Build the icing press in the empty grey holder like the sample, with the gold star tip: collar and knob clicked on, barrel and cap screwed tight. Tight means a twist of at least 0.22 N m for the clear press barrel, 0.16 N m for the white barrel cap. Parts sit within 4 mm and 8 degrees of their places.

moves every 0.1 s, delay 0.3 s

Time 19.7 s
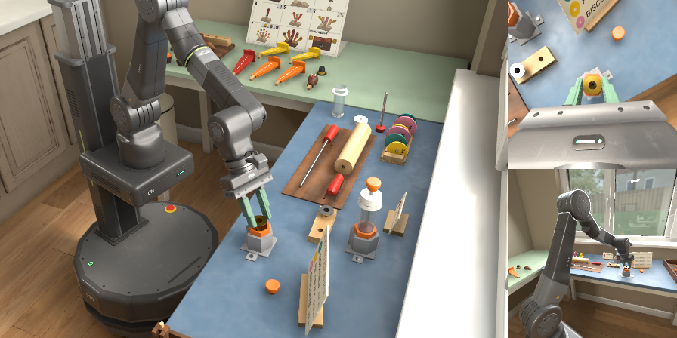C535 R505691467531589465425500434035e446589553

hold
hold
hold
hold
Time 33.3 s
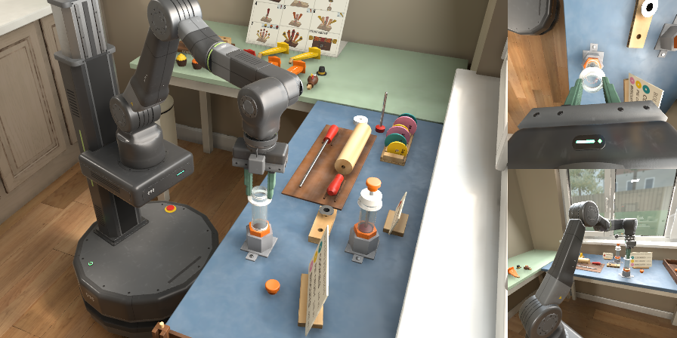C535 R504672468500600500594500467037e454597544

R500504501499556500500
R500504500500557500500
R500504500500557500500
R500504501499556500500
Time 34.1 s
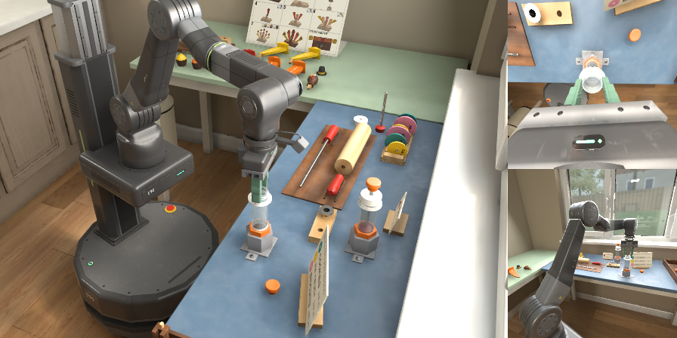C535 R504672468500600500461500408037e454597544

R499504501499556500500
R499504500500556500500
R500504500500557500500
R500504501500557501500
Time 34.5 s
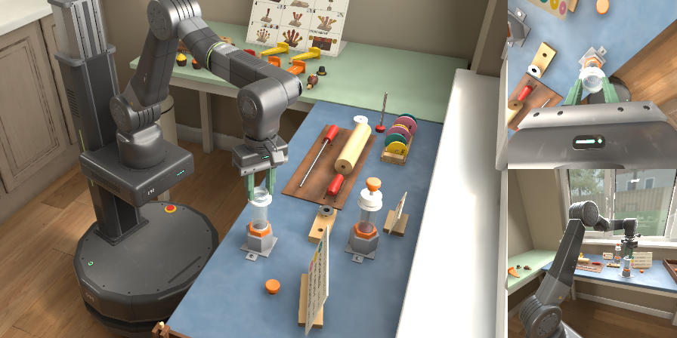C535 R504672468500600500406500466037e454597544

R500504501500556500500
R499504501500556500500
R499504500500557500500
R499504501500557500500
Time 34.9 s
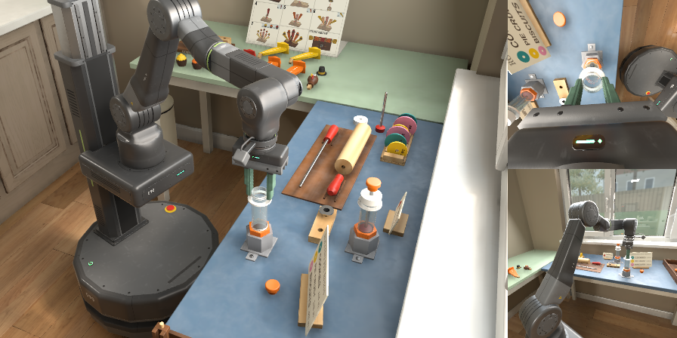C535 R504672468500600500411500546037e454597544

R499504501500557500500
R500504501500555500500
R500504501500545500500
R500504501500533500500
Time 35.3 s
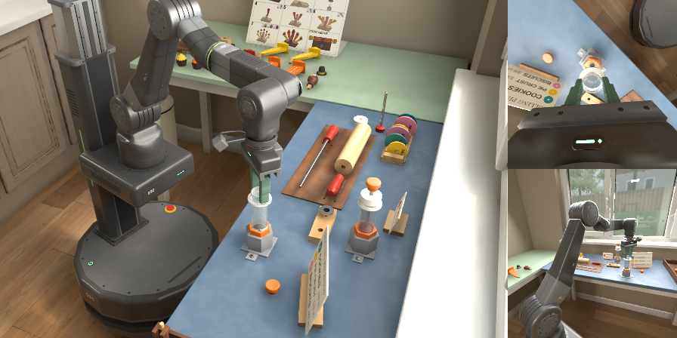C535 R504672468500600500472500596037e454597544

R499504501500519500500
hold
hold
hold
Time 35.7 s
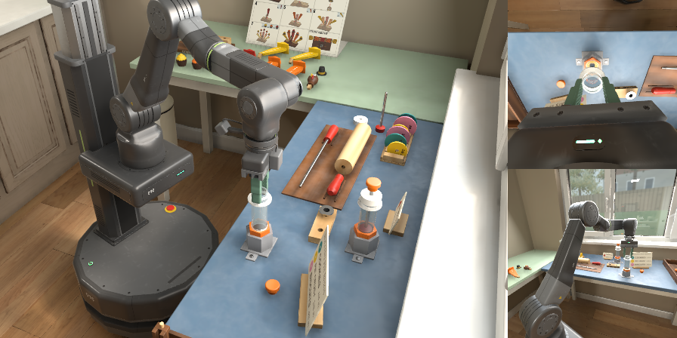C535 R504673468500600500536500593037e454597544

R500502501500500500510
R500500501500499500509
R500500501500498500500
R499500501500496500500
R499498501500490500500
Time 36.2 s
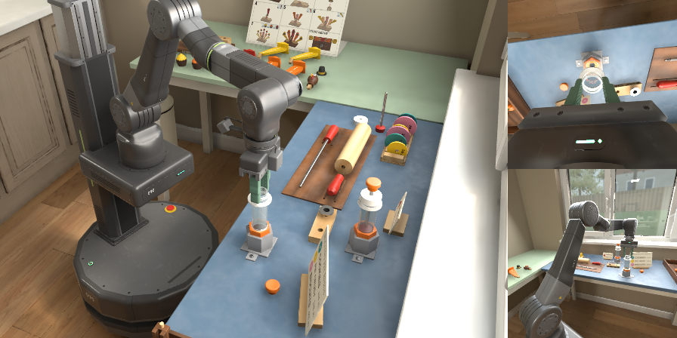C535 R504673468500600500542500591037e454597544

R499497501500482500500
R499497501500466500500
R499498501500452500500
R500499501500445500500
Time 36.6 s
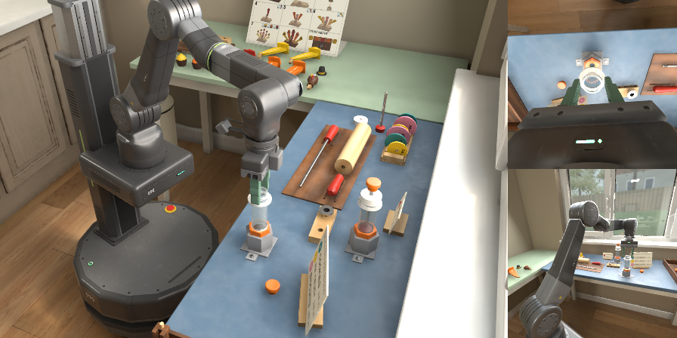C535 R504672468500600500532500595046e454597544

R500500501500443500500
R499500500500443500500
R499499500500443500500
R499499501501443500500
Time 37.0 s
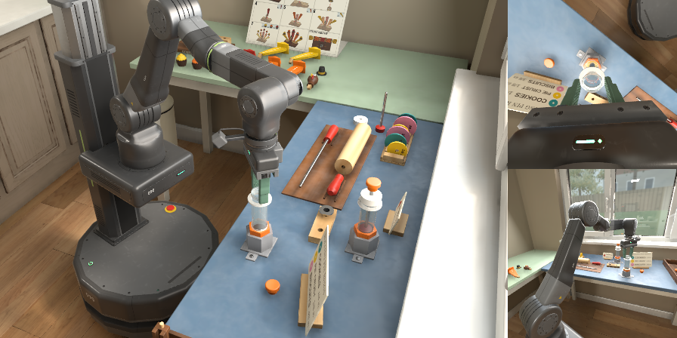C535 R504672468500600500463500593046e454597544

R500499501501443500500
R500500501500443500500
R499499501500443500500
R499499501500443500500
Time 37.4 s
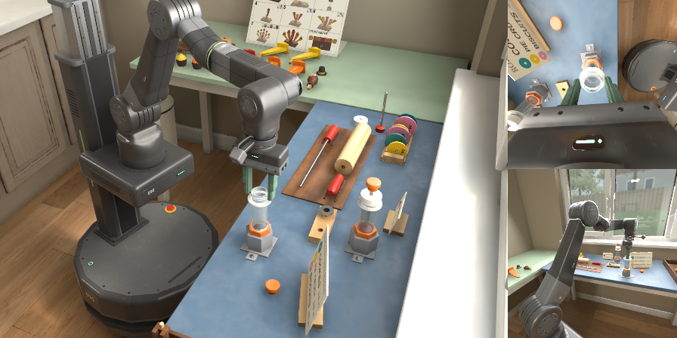C535 R504672468500600500406500535046e454597544

R499499500500443500500
R500500501500443500500
R500499501500443500500
R500499501500443500500
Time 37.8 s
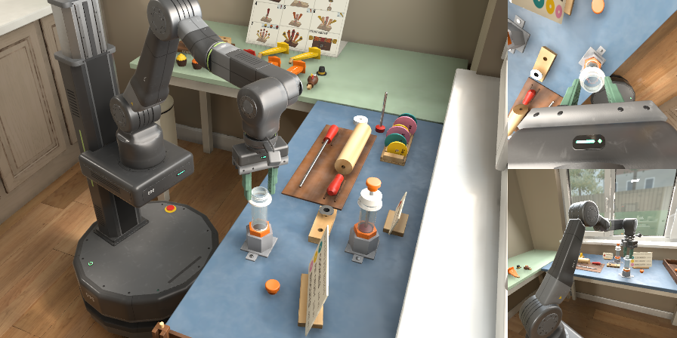C535 R504672468500600500411500454046e454597544

R499499501500443500500
R499500501500443500500
R499500501500443500500
R500499501500443500500
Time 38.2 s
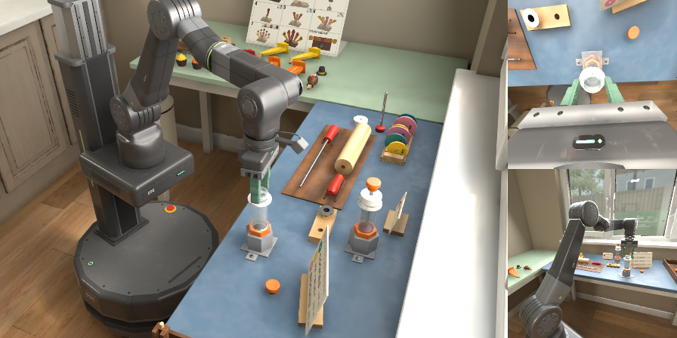C535 R504672468500600500475500403046e454597544

R500499501500443500486
R500499501500446500500
R499499500500452500500
R499499500500470500500
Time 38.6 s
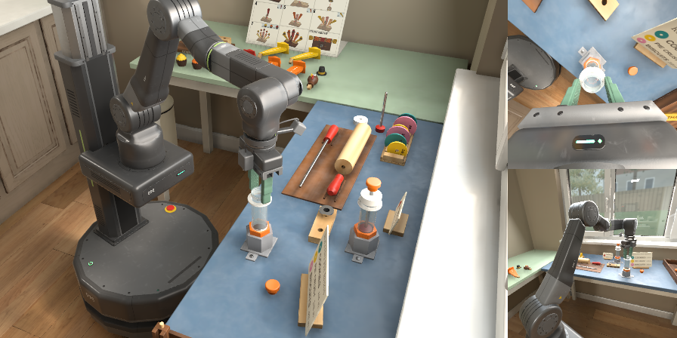C535 R504672468500600500555500416046e454597544

R499499500500488500500
hold
R499500500500502500493
R500501500500509500500
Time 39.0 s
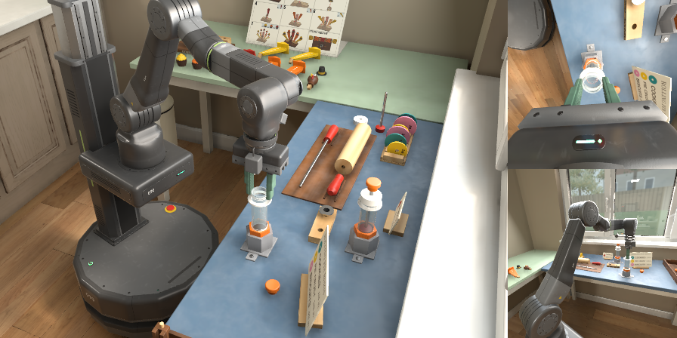C535 R504672468500600500591500459037e454597544

R500503500500519500500
R499504500500535500500
R499504500500549500500
R499504500500557500500
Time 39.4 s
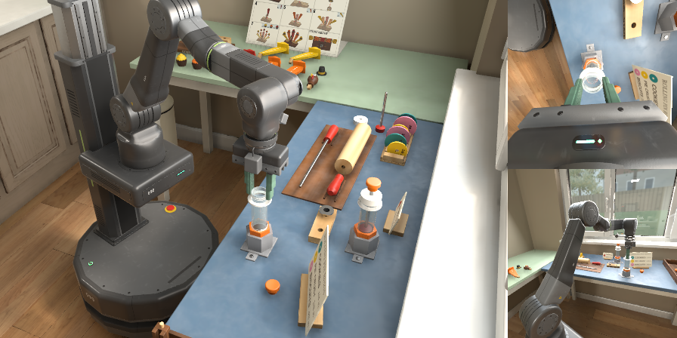C535 R504672468500600500588500452037e454597544

R499504500500558500500
R499504501500558500500
R499504501500558500500
R499504501500559500500
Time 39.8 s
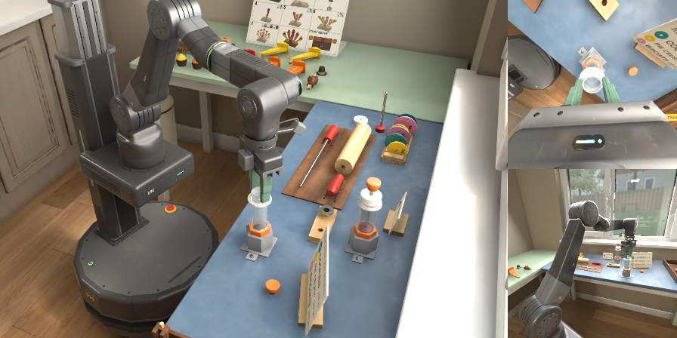C535 R504672468500600500536500407037e454597544

R499504501500559500500
R499504501500558500500
R499504501500558500500
R499504501500558500500
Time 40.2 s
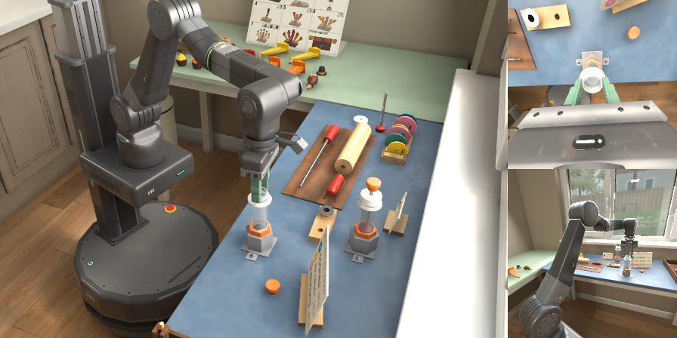C535 R504672468500600500455500411037e454597544

R499504501500558500500
R499503501500559500500
R500503501500559500500
R500503501500558500500
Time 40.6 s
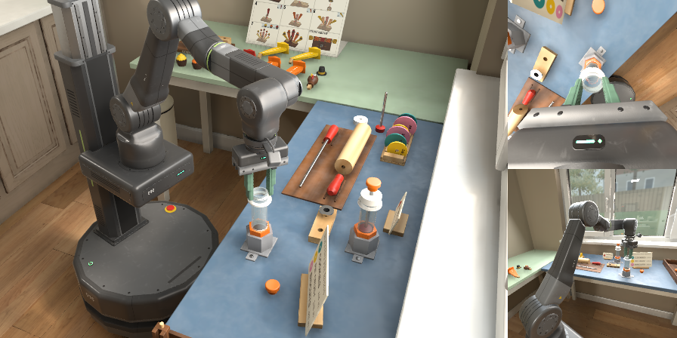C535 R504672468500600500404500473037e454597544

R500503501500558500500
R500502501500558500500
R500502501500558500500
R500502501500559500500
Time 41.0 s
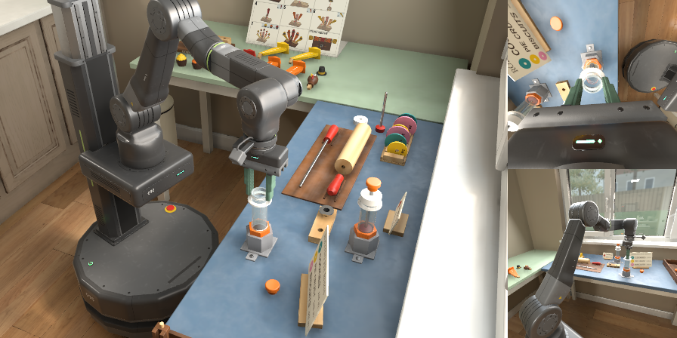C535 R504672468500600500416500554037e454597544

R500501501500559500510
R500501501500557500509
R500501501500552500500
R500501501500534500500
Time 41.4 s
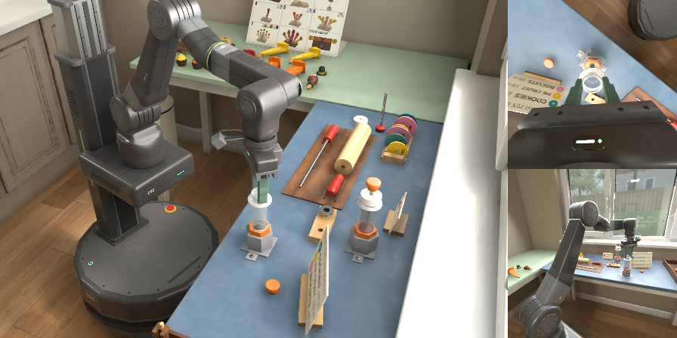C535 R504673468500600500484500599037e454597544

R500500501
hold
hold
hold
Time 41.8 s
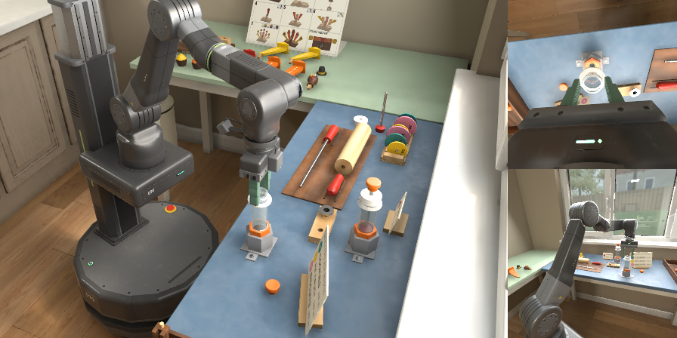C535 R504673468500600500542500591046e454597544

hold
R499499501500493500500
R499499501500482500500
R500499501500466500500
R500500501500452500500
R500500501500445500500
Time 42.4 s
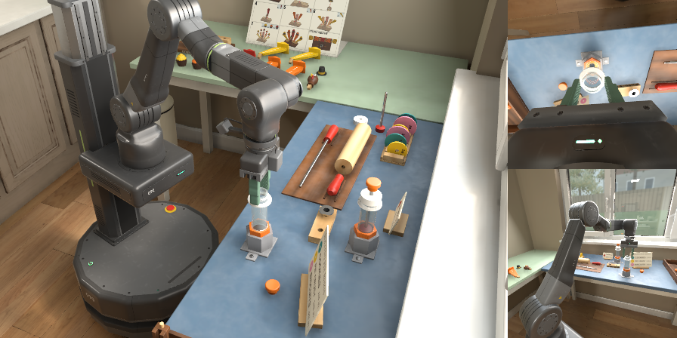C535 R504673468500600500536500593046e454597544

R499499501500443500500
R499499501500442500500
R499499500500443500500
R500500500500443500500
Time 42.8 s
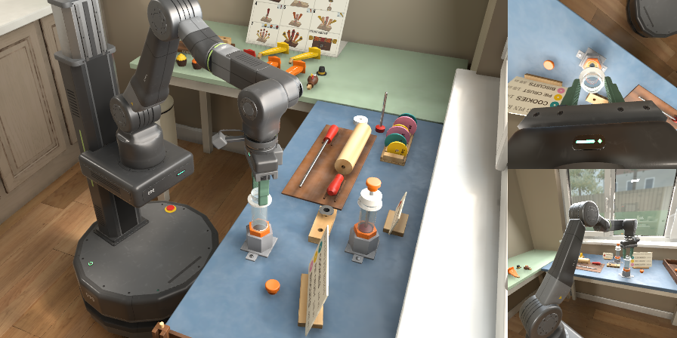C535 R504673468500600500467500595046e454597544

R500500501500443500500
R499499501500443500500
R499499501500443500500
R499499501501443500500
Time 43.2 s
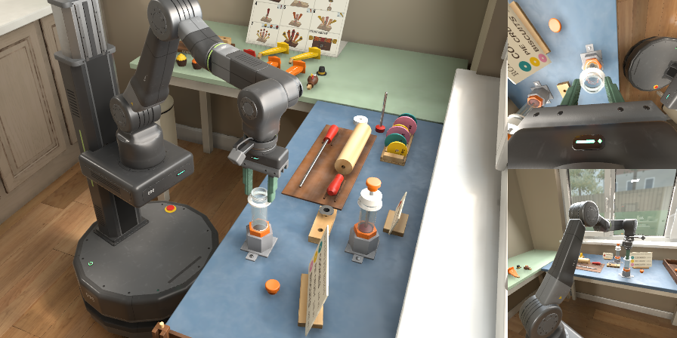C535 R504673468500600500408500539046e454597544

R500499501501443500500
R500499500500443500500
R499499501500443500500
R499499501500443500500
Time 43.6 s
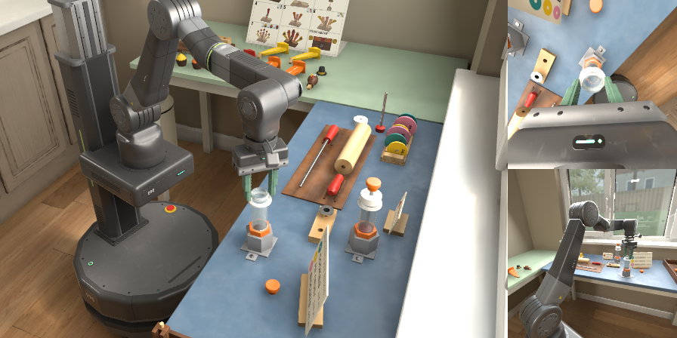C535 R504673468500600500410500457046e454597544

R499499501500443500500
R500500501500443500500
R500500501500443500500
R500499501500443500500
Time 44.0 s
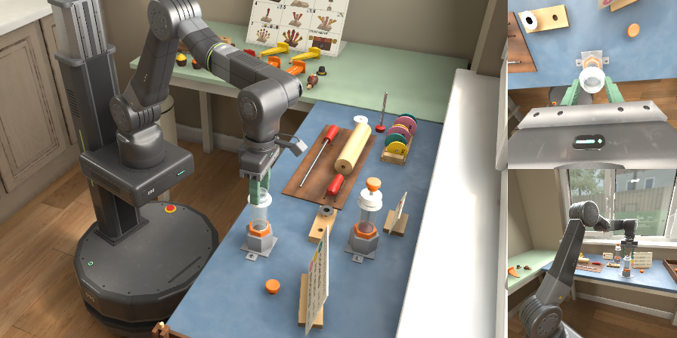C535 R504673468500600500471500404046e454597544

R499499501500443500486
R499499501500444500500
R499499500500449500500
R500499500500467499500
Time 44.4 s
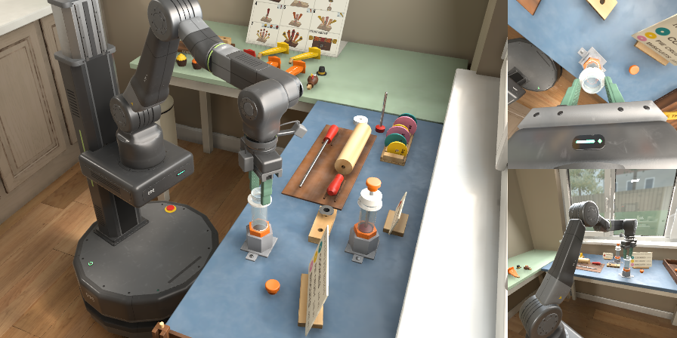C535 R504673468500600500552500414046e454597544

R500499501500486499500
hold
R500500501500503500493
R500501501500510500500
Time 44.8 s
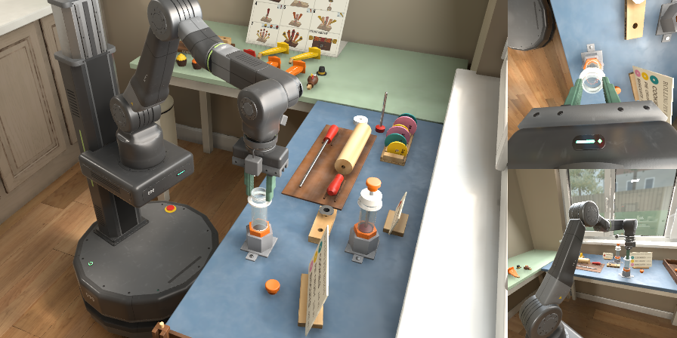C535 R504673468500600500591500459037e454597544

R500503501500518500504
R499503500500534500500
R499503500500549500500
R500504501499556500500
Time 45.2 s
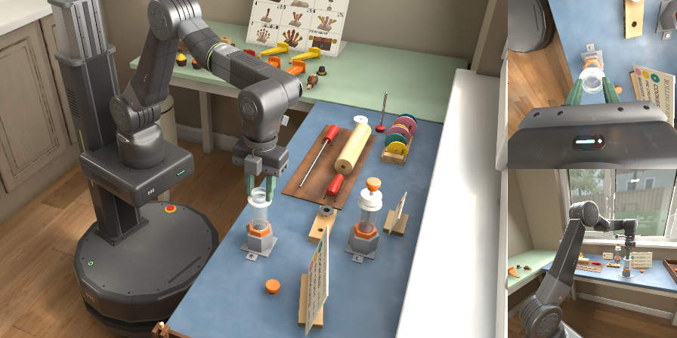C535 R504673468500600500587500451037e454597544

R500504501499557500500
R500503501500558500500
R499503501500558500500
R499503501500558500500
